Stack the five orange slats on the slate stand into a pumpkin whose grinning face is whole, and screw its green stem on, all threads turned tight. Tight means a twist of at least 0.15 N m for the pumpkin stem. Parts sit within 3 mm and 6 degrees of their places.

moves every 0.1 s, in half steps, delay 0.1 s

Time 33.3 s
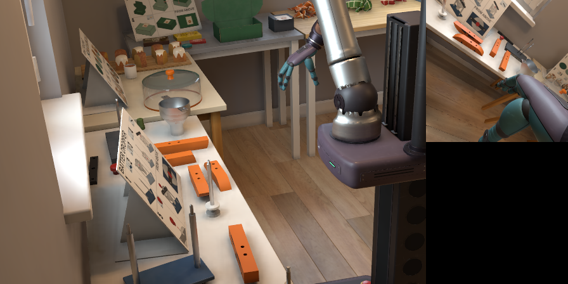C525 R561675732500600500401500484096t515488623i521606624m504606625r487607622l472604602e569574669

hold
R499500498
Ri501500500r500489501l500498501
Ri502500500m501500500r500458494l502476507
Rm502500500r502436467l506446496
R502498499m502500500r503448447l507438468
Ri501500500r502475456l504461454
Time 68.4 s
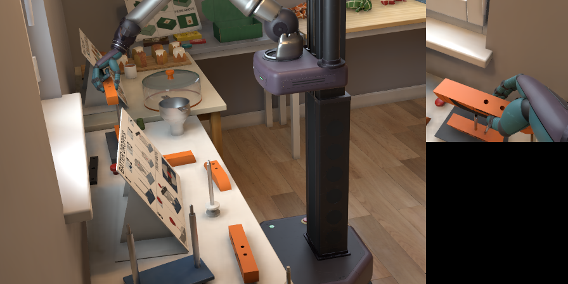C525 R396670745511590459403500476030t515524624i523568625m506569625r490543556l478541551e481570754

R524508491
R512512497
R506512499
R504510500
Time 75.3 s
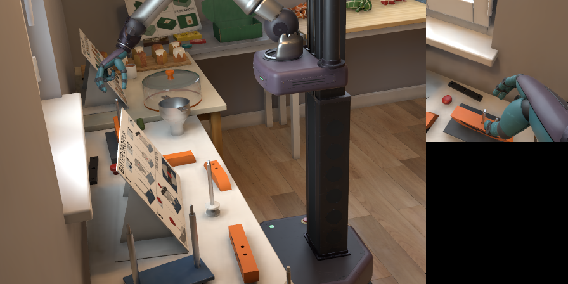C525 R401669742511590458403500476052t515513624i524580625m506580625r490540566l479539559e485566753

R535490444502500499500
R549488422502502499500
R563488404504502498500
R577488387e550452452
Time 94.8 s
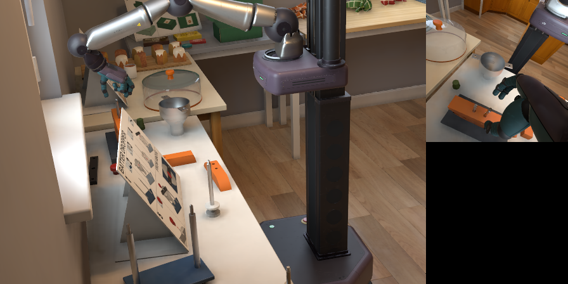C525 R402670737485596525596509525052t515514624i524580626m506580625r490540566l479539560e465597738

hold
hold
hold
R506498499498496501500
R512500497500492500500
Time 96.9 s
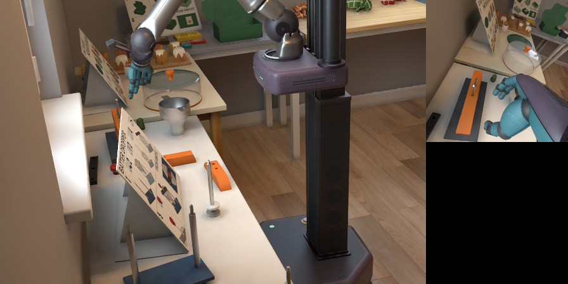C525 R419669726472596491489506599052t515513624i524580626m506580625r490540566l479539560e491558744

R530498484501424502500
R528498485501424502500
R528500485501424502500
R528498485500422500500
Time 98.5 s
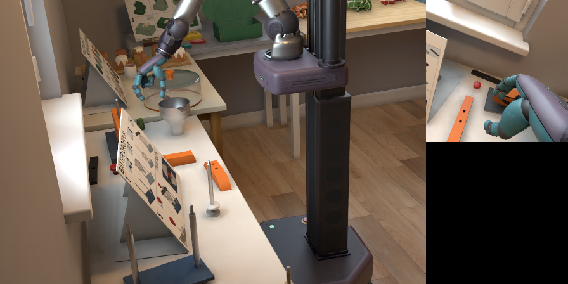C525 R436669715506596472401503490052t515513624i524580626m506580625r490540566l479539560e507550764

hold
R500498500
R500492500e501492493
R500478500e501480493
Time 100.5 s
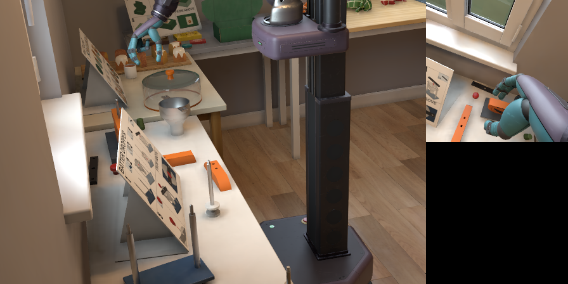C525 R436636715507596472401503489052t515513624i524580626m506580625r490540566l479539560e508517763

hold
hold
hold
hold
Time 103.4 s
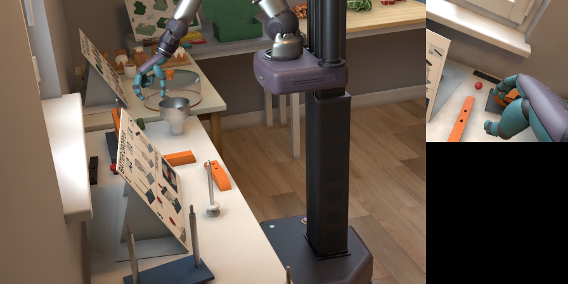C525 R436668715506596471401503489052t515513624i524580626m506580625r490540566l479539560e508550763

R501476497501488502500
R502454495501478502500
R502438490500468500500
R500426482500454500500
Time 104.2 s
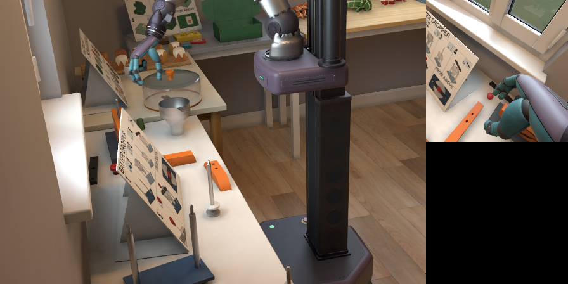C525 R436652709517596477415503447052t515513624i524580626m506580625r490540566l479539560e514547765

R502546448498420501500
R502590453498420501500
R501620460498420501500
R502640471497422499500
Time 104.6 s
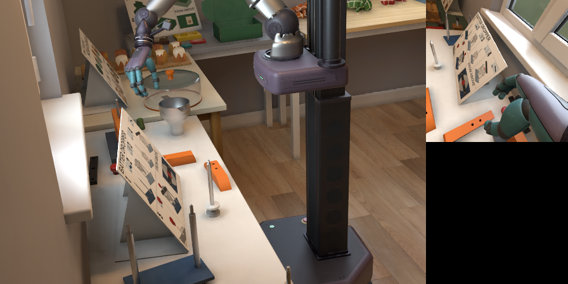C525 R437664699526596489456502410052t515513624i524580626m506580625r490540566l479539560e492564772

R502646481497422499500
R504642489498426501500
R504632494498432501500
R503612496500442500500
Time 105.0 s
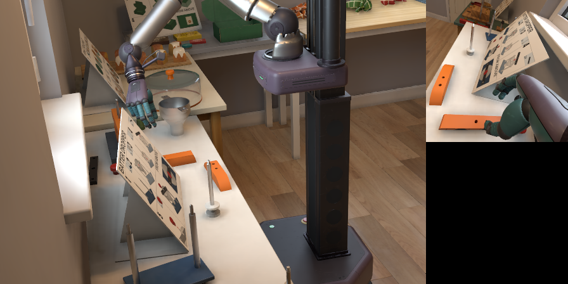C525 R437689697529596501500501400052t515513624i524580626m506580625r490540566l479539560e473588769

R502590499500454500500
R502564499501466502500
R503544501500478500500
R503522501500488500500
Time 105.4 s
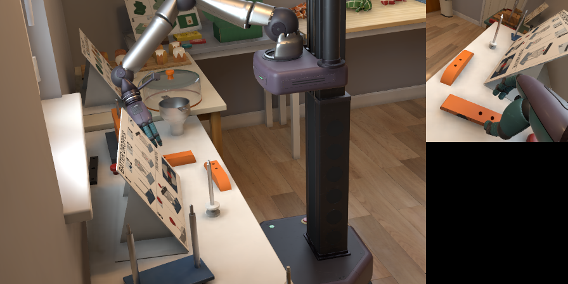C525 R437702697529596507523501403052t515513624i524580626m506580625r490540566l479539560e467599765

R501510502
hold
hold
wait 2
R502510499
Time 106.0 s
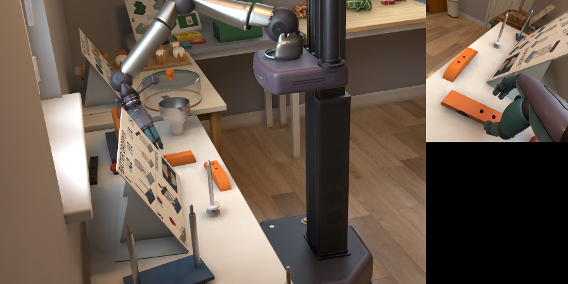C525 R437704697528595508526501403052t515513624i524580626m506580625r490540566l479539560e466602763

R503526501t500501500i500499500
R503552501t500506500i500497500m500497500r500500499l500500499
R501568502t500503500r500499500l501500500
R501572502t500507499i500497499m500496499r500500499l500500499
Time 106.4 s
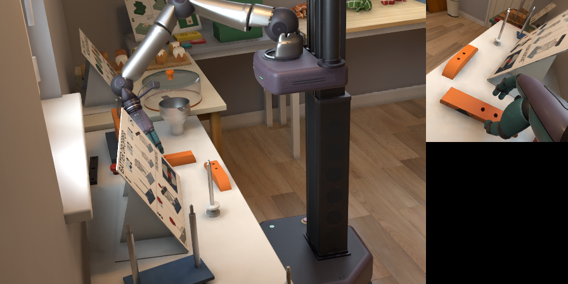C525 R437710697529595508526500403047t515516624i524579626m506579625r490540565l479539559e465605763

R503564501t500499500i500499500m500499500r500500501l500500501
R503544501
R503526501
hold
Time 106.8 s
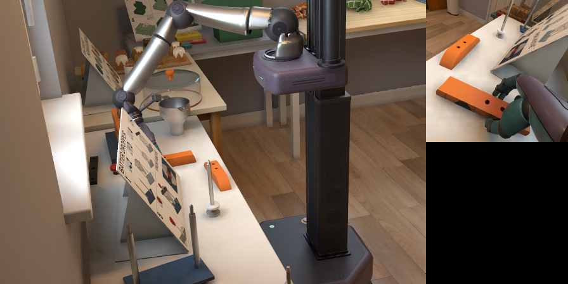C525 R437721697529595508526500403045t515517624i524577625m506577625r490540566l478539560e463614761

R503504501
hold
Rt500505500i500495500m500495500
hold
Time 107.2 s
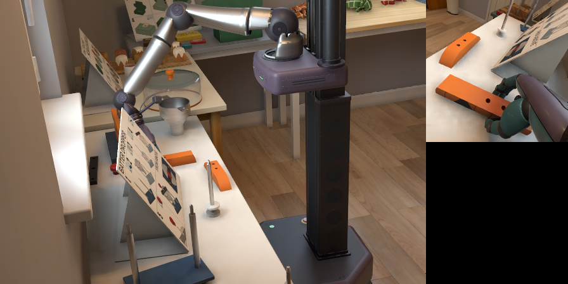C525 R437722697528595508526501403044t515517624i524576626m506576625r490540566l478539560e463615761

R500498500i500495500m500495500
Rt500504500i500494500m500495500
Rt500504500i500494500m500495500
Rt500504500i500497500m500495500
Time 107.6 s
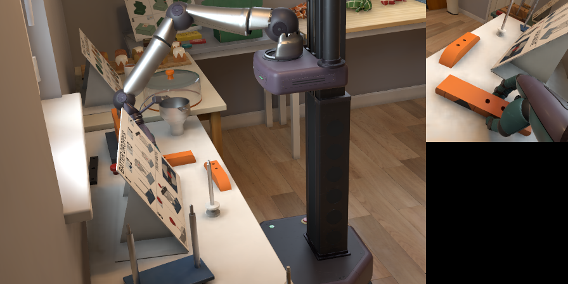C525 R437722697528595508526501403034t515521625i524570626m506571625r490540566l478539560e463615761

Rt500506499i499497499m500498499l500500499
Rt501520495i499491497m499492497r500500497l501500498
Rt503531489i498485495m499487494l501500497
Rt503533488i498483495m499485494r500500497
Rt504533488i498482495m500483494r500500497l501500497
Rr500500497
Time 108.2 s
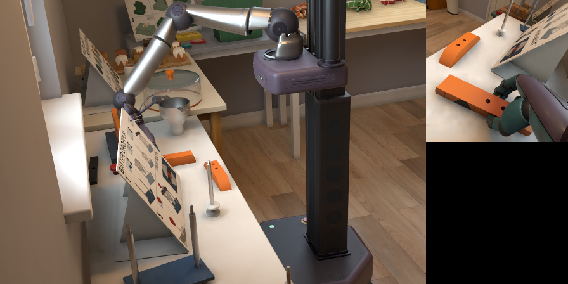C525 R437722697528595508526501403030t515524624i524569625m506569625r490540563l479539557e463615761

Rr500500497l501501498
Rr500500497l500500498
hold
Rr500501497l500500498
R503494501
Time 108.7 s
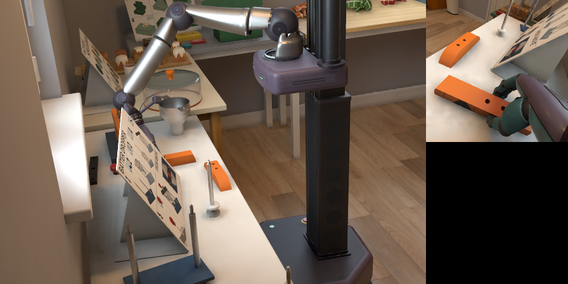C525 R437722697528596508526501403030t515524624i524569625m507569625r491540559l479539554e463615761

R503484501
R499466503498504501500r499501499l500501499
R496448506498510501500
R491426513500520500500
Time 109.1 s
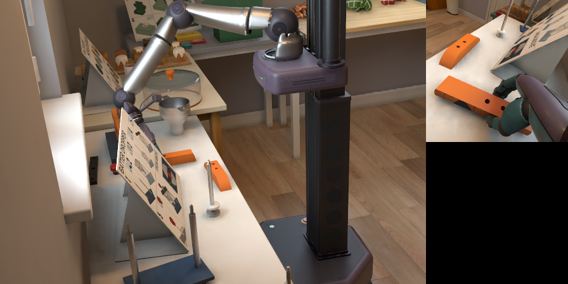C525 R437718697528596507525500403030t515524624i524569625m507569625r490541557l479540552e464611762

R489406518500528500500m498483493r500501499l500501499
R482384524500540500500
R477368531500550500500
R470362536500560500500
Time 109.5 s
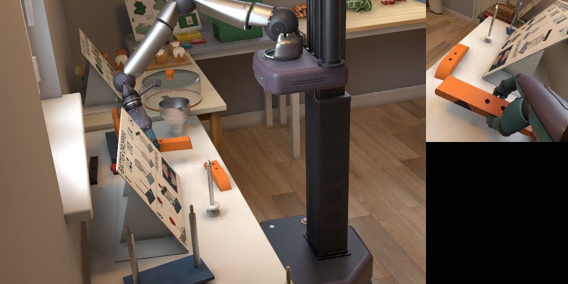C525 R435704700529596503510500400030t515524624i524569625m506569625r490542556l478541551e468601768

R467364542500566500500
R458376553499570498500
R449392561499572498500
R439412573499572498500
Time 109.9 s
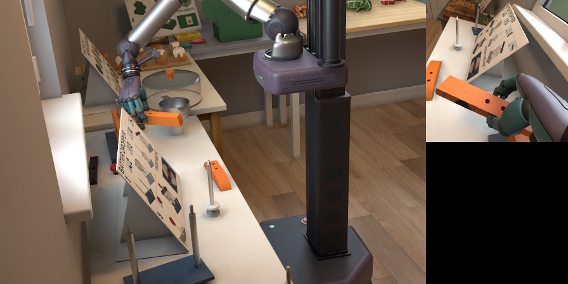C525 R427678708527596490466500406030t515524624i524569625m506569625r490542556l478541551e483577777

R431432583500572500500
R422454594500572500500
R413476602500572500500
R410492604500568500500
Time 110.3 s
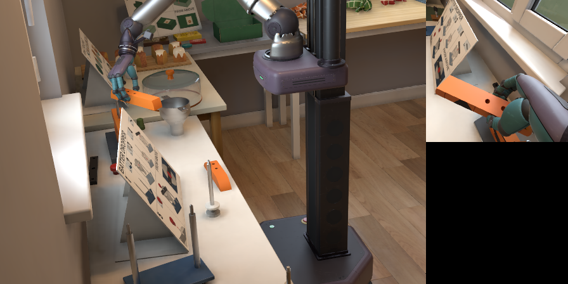C525 R416668720522596481433501426030t515524624i524569625m506569625r490542556l478541551e490571779

R413502598500564500500
R425508586501556502500
R440510570501546502500
R455510554501536502500
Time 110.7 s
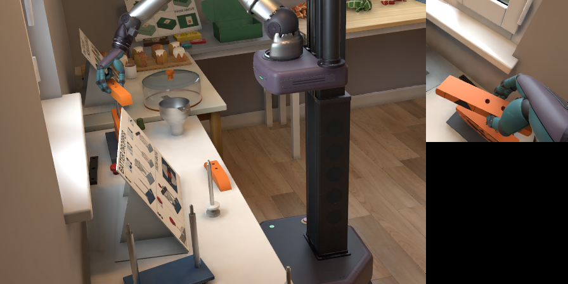C525 R400668737513595473409501458030t515524624i524569625m506569625r490542556l478541551e490570779

R469508537500524500500
R482504524500516500500
R493502510
hold
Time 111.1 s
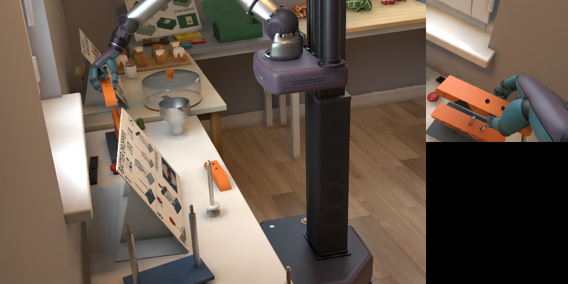C525 R393669745508595471403501475030t515524624i524569625m506569625r490542556l478541551e488572777

R502498499501500502500
R502498499
hold
R508498498
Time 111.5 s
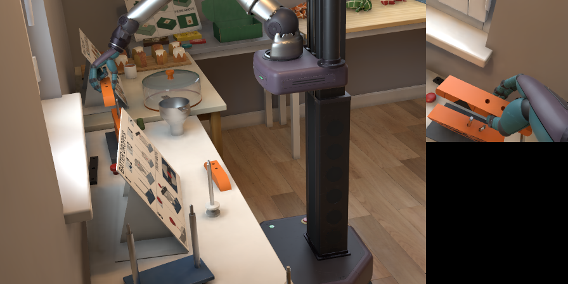C525 R392670745507595471403500476030t515524624i524569625m506569625r490542556l478541551e488572777

R515500495
R528502494497498499500
R540506490
R538508491497498499500
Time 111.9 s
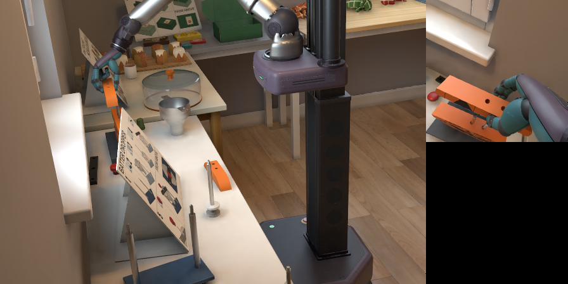C525 R396670744508595471403500475030t515524624i524569625m506569625r490542556l478541551e490571779

R529508491497498499500
R516510497
R508512498
R504512498
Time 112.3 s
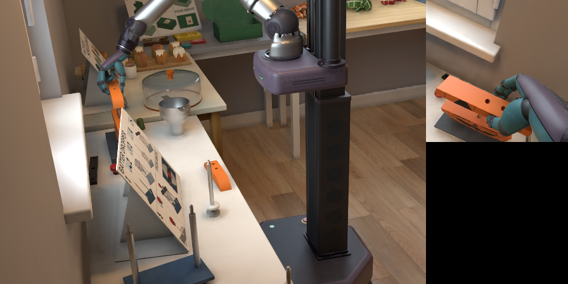C525 R400672743509595470403501474030t515524624i524569625m506569625r490542556l478541551e491570780

R502508499
R502504499
hold
hold
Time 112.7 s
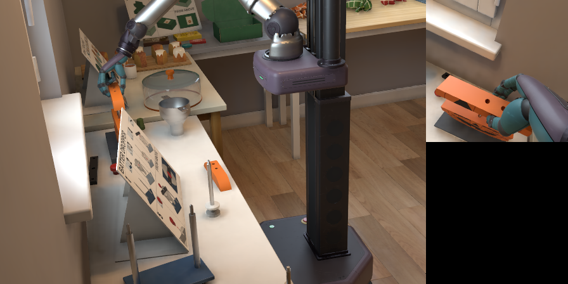C525 R400674743509595470403501474030t515524624i524569625m506569625r490542556l478541551e490571781

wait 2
R503500501
R503504501498500501500
R503506501
R502506499
R503504501
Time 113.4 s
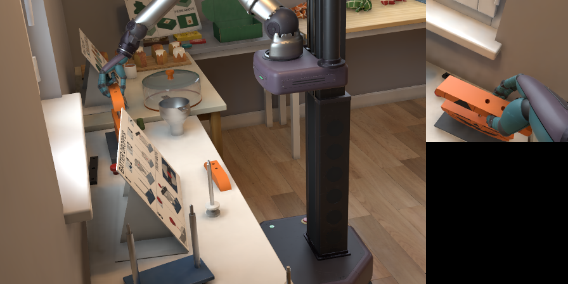C525 R400675743509595469403500474030t515524624i524569625m506569625r490542556l478541551e490572782

R503504501
hold
R503502501
R503502501
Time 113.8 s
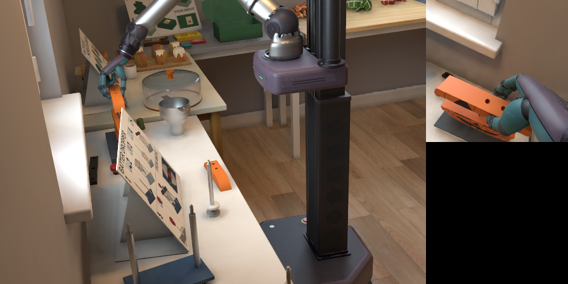C525 R400676743508595469403500474030t515524624i524569625m506569625r490542556l478541551e490573782

R504502500i497481495r500501499l500501500
hold
hold
R503502501
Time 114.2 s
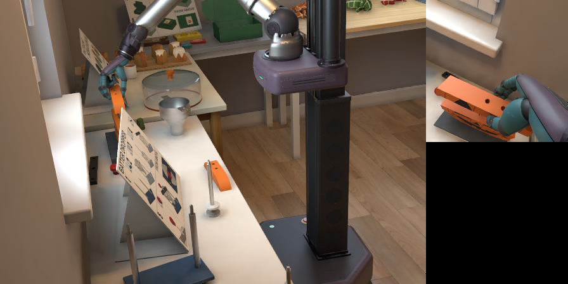C525 R400676743508595469403500474030t515524624i523569626m505569625r490543556l478542551e490573783

R502508499
R500518500
R500530500
R502546499
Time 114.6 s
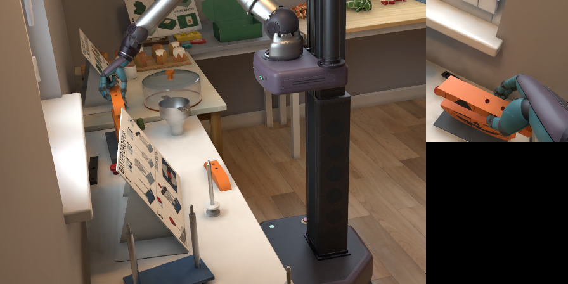C525 R400678743508595469403500474030t515524624i523569626m505569625r490543556l478542551e489574783

R502556499
R502556499
R502546499
R502530499
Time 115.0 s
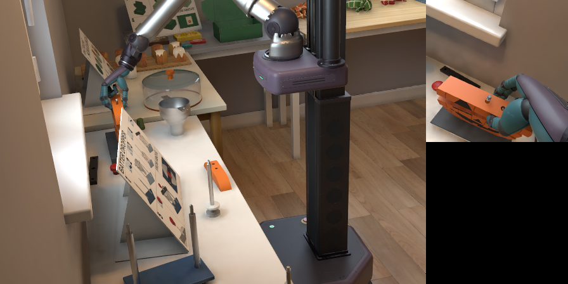C525 R400687743509595469403500474030t515524624i523569626m505569625r490543556l478542551e486581786

R502516499
hold
hold
R502502499502500499500t502526492i499486496m500488496
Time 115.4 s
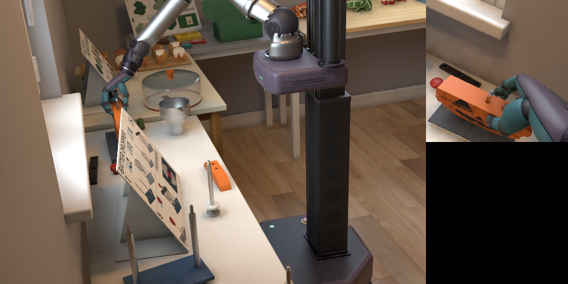C525 R400691743508595469403500474030t515524624i523569626m505568625r490543556l478542551e485584787

Rt500509498i500495499m500496499
Rt500499500i500501500m500501500
Rt500497500i499503500m500503500
Rt500496500i499505500m500505500
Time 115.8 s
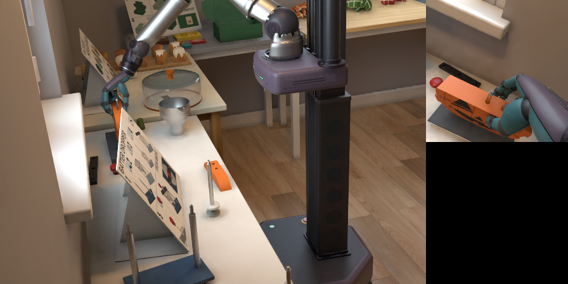C525 R400691743509595469403500474033t515521624i523570626m506570625r490543556l478542551e484584786

Rt500493500i500510500m500510500r500498504l501498503
Ri501507500m500506500l500499503
Rt500497500i501503499r500498507l500499504
R503496501i500500499m501501500l500499502
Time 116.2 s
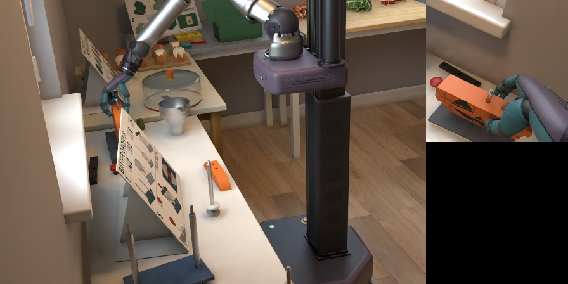C525 R400692743509595469403501474047t515516624i523578626m506578625r490541559l478541553e484584786

R503492501r500500504l501498504
R503480501t500499500i500502500m500502500r500500502l501499504
R502458499r500500502
R502434499t500498500i500502500m500502500r500500502l500500502
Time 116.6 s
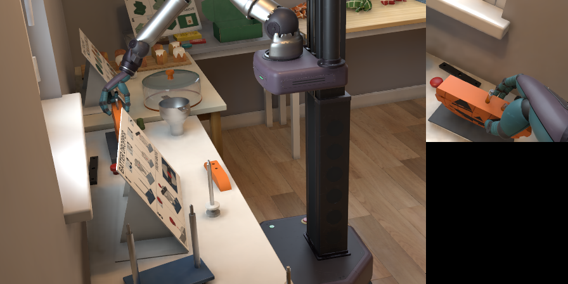C525 R400690743509595469403501474049t515515624i523579625m506579625r490541564l479539558e485582785

R502412499
R504404498i500501500
R504416498
R502436499
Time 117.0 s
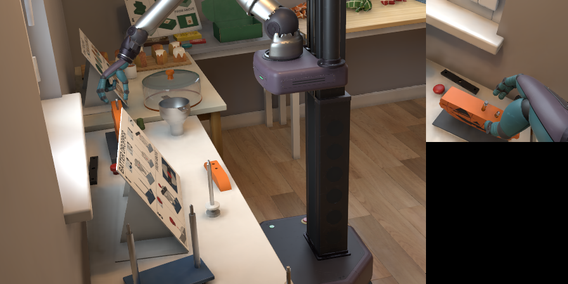C525 R400675743509595470403500474052t515513624i523580625m506581625r490541566l479539559e491571781

R502464499
hold
hold
hold
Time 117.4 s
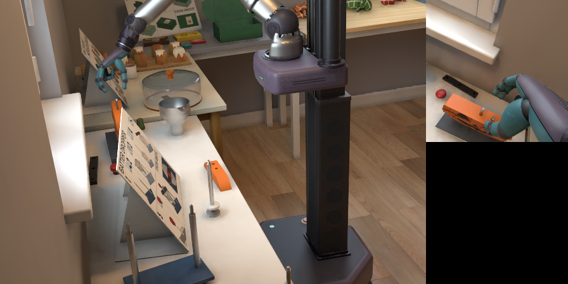C525 R400669743509595470403501474052t515513624i523580625m506581625r490541566l479539559e492569780

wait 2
R510498493
R520498486
R537500471
R554506459
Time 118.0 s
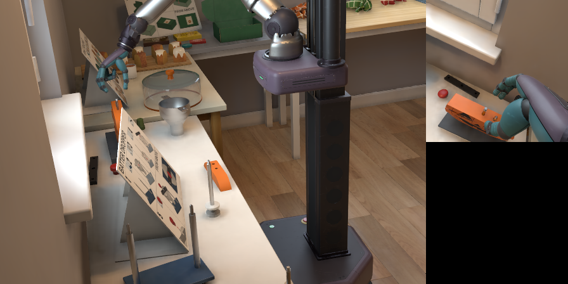C525 R402669742509595470403501474052t515513624i523580625m506581625r490541566l479539559e493568780

R575512443498500501500
R591516431
R608524419497498499500
R617530410497498499500
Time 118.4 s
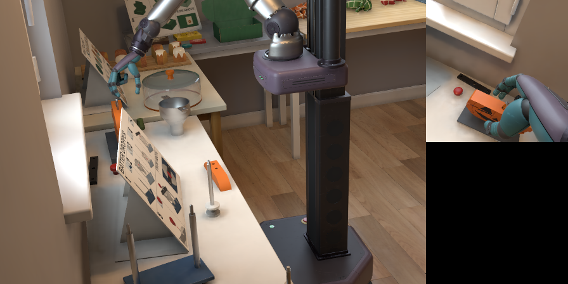C525 R417672729508595469403500474052t515513624i523580625m506581625r490541566l479539559e498563780

R621538406495498498500
R623540405495498498500
R624542407495498498500
R624544407495498498500e470544525
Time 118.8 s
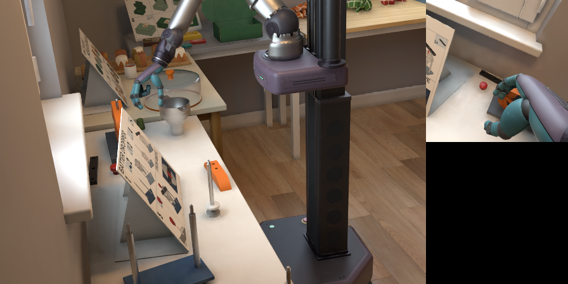C525 R436678715509594466404500473052t515513624i523580625m506581625r490541566l479539559e499564782

R622548408495498498500
R621554408495498498500
R617558410495498498500
R615562411496498500500
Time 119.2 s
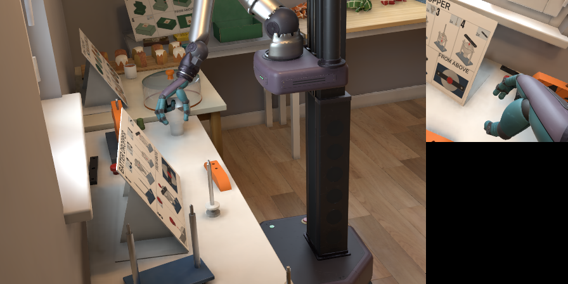C525 R457687698511593464404500472052t515513624i523580625m506581625r490541566l479539559e492573786

R608564419496498500500
R600562425496498500500e410630454
R584554439
R568546451497500499500
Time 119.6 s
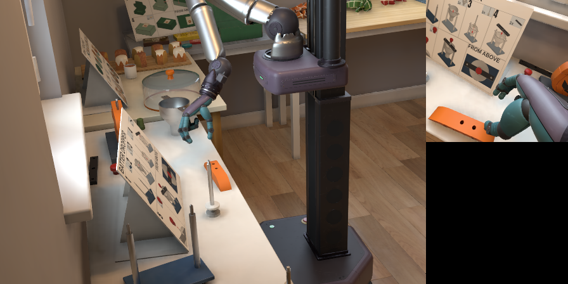C525 R477699682512591461404500471052t515513624i523580625m506581625r490541566l479539559e472599778

R549534464497500499500
R533522476
R519512489
hold
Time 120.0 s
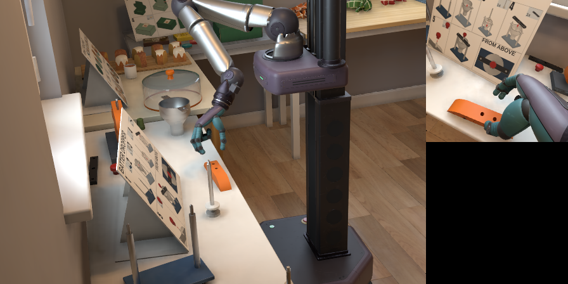C525 R484704677512591460404500471052t515513624i523580625m506581625r490541566l479539559e467610772

hold
hold
R500512500
R500528500t500501500
R500552500t501506500i500497500m500497500l500500499e492558502
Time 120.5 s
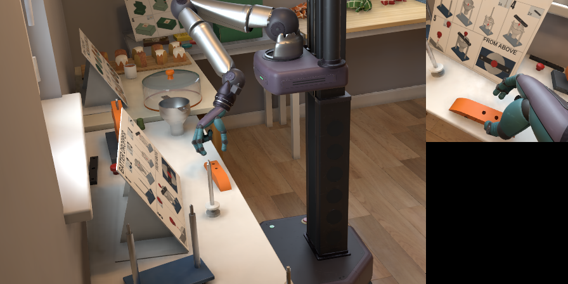C525 R484705677512591460404500471052t515513624i523580625m506581625r490541566l479539559e467611771

R501568502t500503500l501500500
R504570503t500508499i500496500m500496499l500500499
R504562503t499500500i501500500m500499500l500500501
R503544501t500499500i501500500
